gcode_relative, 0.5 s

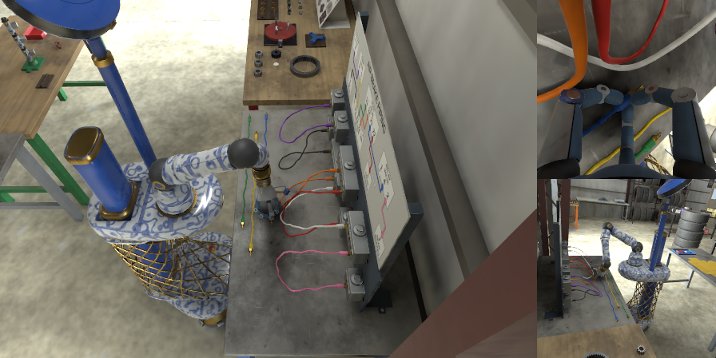R 421 2 7, 17 -57 -81, -72 -63 30, 13, tips 0 -14 131, 13 8 129, -11 8 132. Base. Camera 475 -745 1305, -4 59 -81, 100 3 -3

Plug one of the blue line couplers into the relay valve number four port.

G91 G1 X-13.5 Y-6.5 Z13.4 A-15.3 B-4.3 C3.0 S0.0
M100 (index) -1.0 -1.2 0.5
